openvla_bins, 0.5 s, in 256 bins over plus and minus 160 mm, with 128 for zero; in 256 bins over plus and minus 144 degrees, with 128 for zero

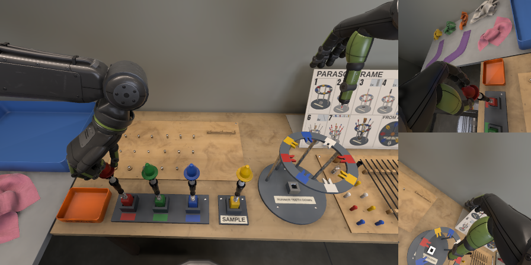R 252 -106 369, 0 66 75, 0 -75 66, 96, tips 15 -12 123, 21 106 124, 4 106 125, -13 107 122, -28 104 102. L -218 78 436, -1 65 76, 88 -36 32, 28, tips 15 -25 124, 24 -70 125, 6 -67 125, -10 -41 57, -22 -41 52. Base. Head 0 49. Camera 620, 0 -66 -75

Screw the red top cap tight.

128 128 128 128 128 128 255 128 128 128 128 128 128 128 128 128 128 128 128 128 128 128 126 127 128 128 107 104 80 128 127 128 128 129 128 128 128 128 128 129 133 128 128 132 128 128 128 128 128
